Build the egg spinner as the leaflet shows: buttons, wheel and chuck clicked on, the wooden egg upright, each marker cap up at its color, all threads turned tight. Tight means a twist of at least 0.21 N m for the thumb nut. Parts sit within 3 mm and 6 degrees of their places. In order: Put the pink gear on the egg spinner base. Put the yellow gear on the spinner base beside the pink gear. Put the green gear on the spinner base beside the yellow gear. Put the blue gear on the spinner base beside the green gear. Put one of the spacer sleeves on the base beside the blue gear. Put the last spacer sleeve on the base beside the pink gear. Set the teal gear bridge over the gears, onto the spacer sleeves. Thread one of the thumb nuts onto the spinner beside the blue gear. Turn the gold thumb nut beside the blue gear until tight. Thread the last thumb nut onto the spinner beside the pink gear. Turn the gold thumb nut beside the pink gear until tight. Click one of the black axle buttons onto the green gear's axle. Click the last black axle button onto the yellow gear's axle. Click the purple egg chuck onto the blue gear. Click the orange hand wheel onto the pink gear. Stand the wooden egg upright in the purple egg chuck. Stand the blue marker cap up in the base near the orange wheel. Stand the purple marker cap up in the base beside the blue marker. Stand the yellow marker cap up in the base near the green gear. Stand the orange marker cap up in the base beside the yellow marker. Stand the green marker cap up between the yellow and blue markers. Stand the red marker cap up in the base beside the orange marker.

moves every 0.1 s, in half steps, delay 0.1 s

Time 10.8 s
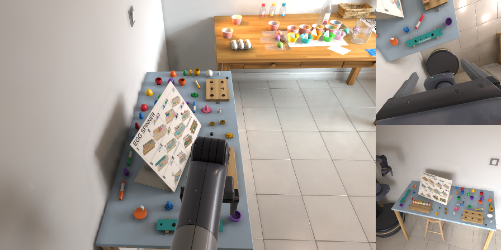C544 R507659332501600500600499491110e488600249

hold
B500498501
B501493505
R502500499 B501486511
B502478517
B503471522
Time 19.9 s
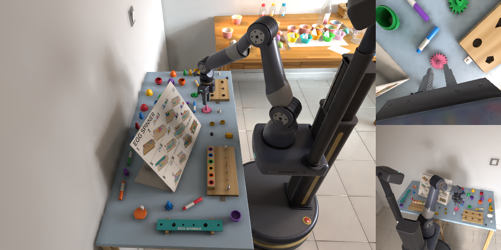C544 R516724524500600499553501584028e567609487

hold
hold
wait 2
R500508500
R500518500
R500528500502500499500
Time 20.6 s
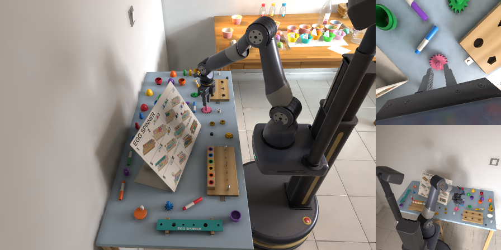C544 R516727524500600499554501584028e566610488

R502532499
R502528499
R500516500
R500508500
hold
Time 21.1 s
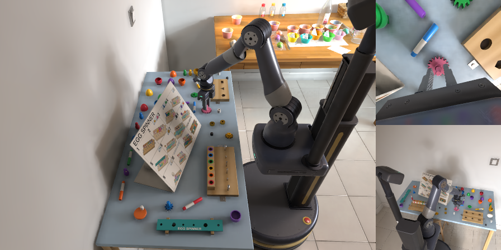C544 R516733524500600500554500584028e562613490

hold
R502498499501500502472
hold
hold
hold
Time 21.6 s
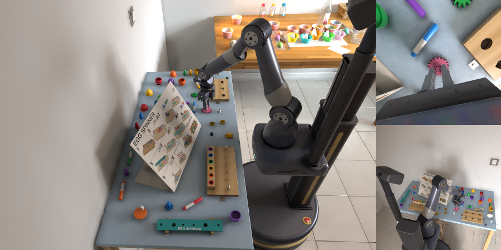C544 R516733524500600501554500584013e563612490

hold
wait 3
R500488500
R500472500500498500500
R500446500500496500500
R501426497500494500500
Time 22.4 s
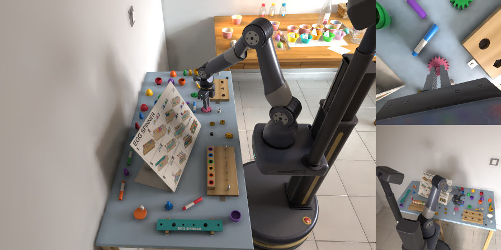C544 R516731524500600501554500584011e564611489

R504418485500492500500
R508420465499492498500
R513438439499490498500
R517464415500490500500
R521484395498490501500
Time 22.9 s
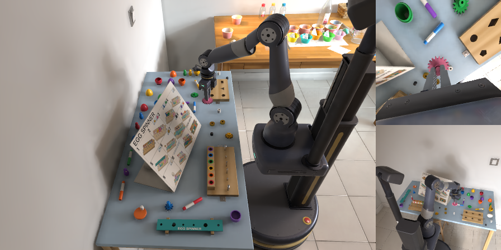C544 R518711516500600501547499588011e576604478

R522494383498488501500
R523500381500488500500
R522500379499490498500
R523500381497490499500
R525500380497490499500
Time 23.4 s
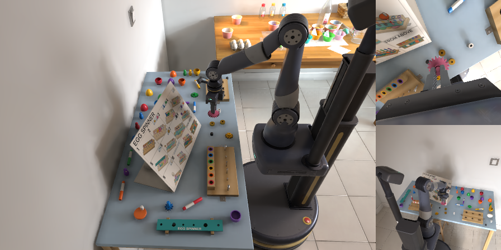C544 R523709485500600502538499592011e589600466

R524500378498490501500
R522500379498490501500
R521502381497490499500
R522508388497490499500
R518524403497490499500
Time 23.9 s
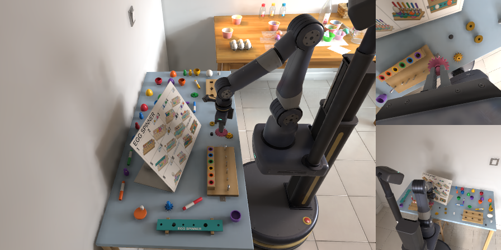C544 R529709452499600501529499596011e597600462

R513542425497490499500
R509556454497492499500
R505558478498494501500
R500546491
R501528497
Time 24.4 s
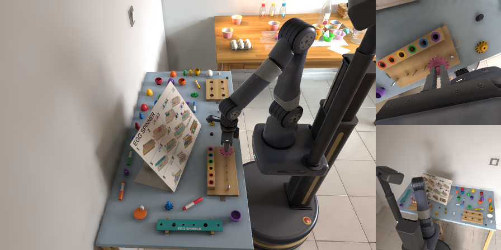C544 R533720435500600501521500598011e587601457

R500512500
R501504502
hold
hold
hold
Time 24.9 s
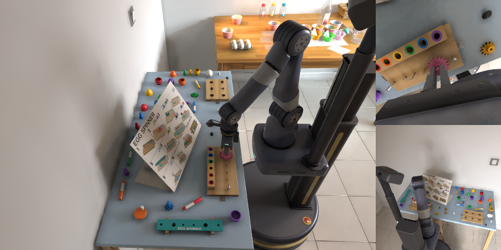C544 R533724434500600500521500598011e584601456

R498500501
R498504501499498498500
R500508500
R500510500
R500510500
R501510502
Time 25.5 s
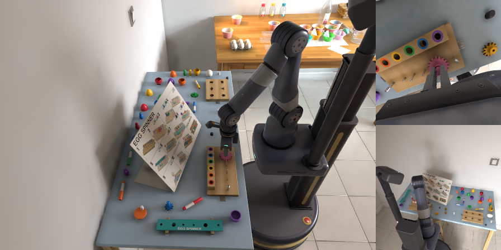C544 R532726434500600500520500598011e582602455

R501510502
R501510502
R501508502
R501506502500500500512
hold
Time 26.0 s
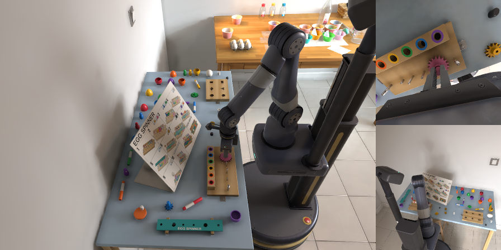C544 R532729434500600500520500598011e579603454

hold
R500500500
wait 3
R501490502
R501478502
R503464505
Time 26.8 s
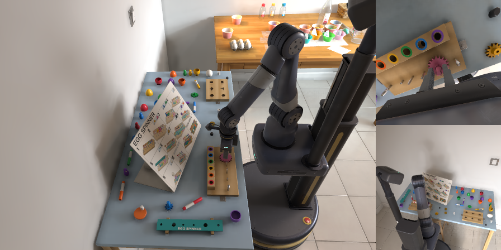C544 R532728434500600500520500598023e579603454

R503452512500498500500
R507448528500496500500
R511452548500494500500
R517466569500494500500
R519482588500494500509
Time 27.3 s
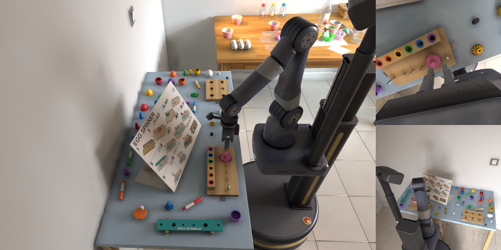C544 R534716440500600500517500599023e592600460

R522494598500494500500
R523504600502494499500
R522518589502494499500
R516530572
R510536549503496501500
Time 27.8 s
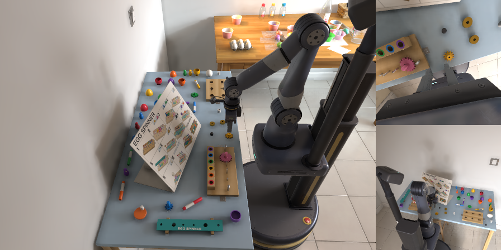C544 R540716465500600499512501599032e601600463

R507538528503496501500
R504532514
R503522505
hold
R498502501
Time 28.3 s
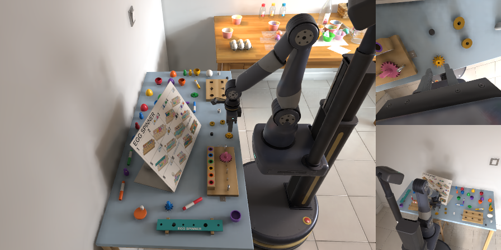C544 R542724472500600500509500600032e594600464

hold
R500500500
R500502500
R501514502
R501526502
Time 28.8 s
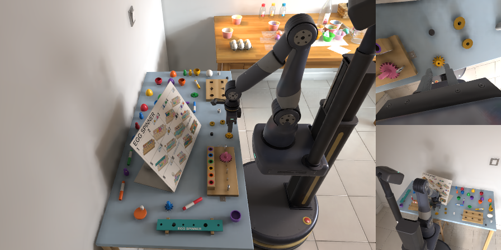C544 R541725472500600500509500600032e593600464

R501540502
R501548502
R500538500
R500522500
hold
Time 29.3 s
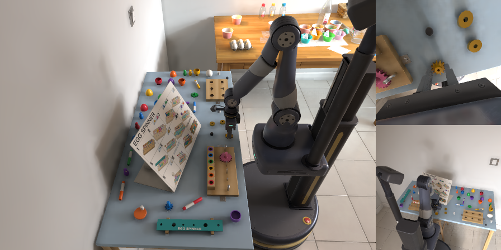C544 R541735472500600500509500600032e581602466

R501502502
hold
R502500499500500500468
hold
hold
hold
